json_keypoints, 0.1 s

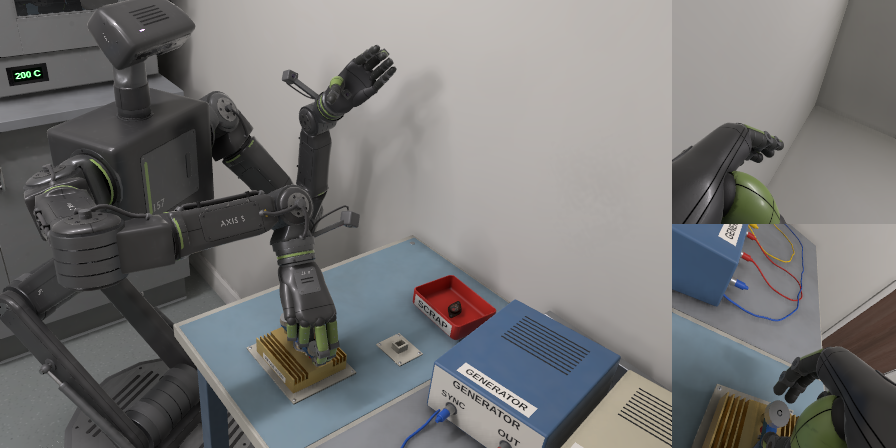R 531 -197 69, 0 0 -100, 75 -66 0, 37, tips 14 21 124, 24 73 125, 6 73 125, -10 41 62, -22 40 56. L 418 144 393, 45 -83 33, -49 -53 -69, 96, tips 15 12 123, 21 -106 124, 4 -106 125, -13 -107 122, -28 -104 102. Base. Camera 861 -874 756, -35 78 -52, 90 44 5
{"right": {"points": [531.5, -197.2, 189.2, 510.0, -178.4, 69.2, 552.9, -216.1, 69.2], "thumb": [14.4, 20.9, 124.1], "index": [24.0, 73.0, 125.3], "middle": [6.4, 73.0, 125.5], "ring": [-9.9, 40.7, 62.0], "little": [-21.6, 39.7, 56.0]}, "left": {"points": [364.8, 244.2, 353.5, 390.0, 113.4, 352.4, 446.3, 175.0, 433.0], "thumb": [15.1, 12.0, 123.1], "index": [21.1, -105.7, 124.2], "middle": [4.0, -106.2, 125.3], "ring": [-12.5, -106.9, 121.5], "little": [-28.1, -104.4, 102.2]}, "base": [0.0, 0.0, 0.000]}

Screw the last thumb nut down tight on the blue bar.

{"right": {"points": [531.5, -197.4, 192.0, 510.3, -178.7, 72.1, 552.7, -216.0, 72.0], "thumb": [14.6, 21.3, 124.1], "index": [23.6, 72.2, 125.2], "middle": [6.3, 72.2, 125.5], "ring": [-9.9, 41.4, 63.8], "little": [-21.6, 39.7, 58.0]}, "left": {"points": [364.8, 244.1, 353.6, 390.0, 113.2, 352.4, 446.3, 174.8, 433.0], "thumb": [15.0, 12.0, 123.1], "index": [21.1, -105.6, 124.2], "ring": [-12.6, -106.9, 121.5]}}
